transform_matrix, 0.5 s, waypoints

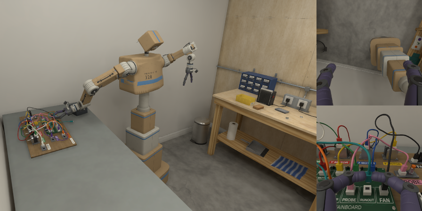R -307 -730 70, -29 -92 -25, -96 30 1, 6, tips 0 -13 130, 0 10 130. L 313 262 295, 0 0 -100, 0 -100 0, 126, tips 0 75 146, 0 -74 147. Base. Camera 1184 -1415 814, -54 75 -38, 80 60 6
right matrix: -0.067 -0.955 -0.288 -0.307 -0.242 0.296 -0.924 -0.730 0.968 0.008 -0.251 0.070; gripper: 0.006; thumb: 0.000 -0.013 0.130; index: 0.000 0.010 0.130
left matrix: 1.000 0.002 -0.002 0.313 0.002 -1.000 0.000 0.262 -0.002 0.000 -1.000 0.295; gripper: 0.126; thumb: 0.000 0.075 0.146; index: 0.000 -0.074 0.147
base: 0.000 0.000 0.000

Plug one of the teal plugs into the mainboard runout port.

right matrix: -0.083 -0.953 -0.292 -0.306 -0.274 0.304 -0.912 -0.731 0.958 0.004 -0.287 0.052; gripper: 0.000; thumb: 0.000 0.003 0.119; index: 0.000 -0.015 0.110
left matrix: 1.000 0.001 -0.002 0.312 0.001 -1.000 0.000 0.262 -0.002 0.000 -1.000 0.295
base: 0.000 0.000 0.001
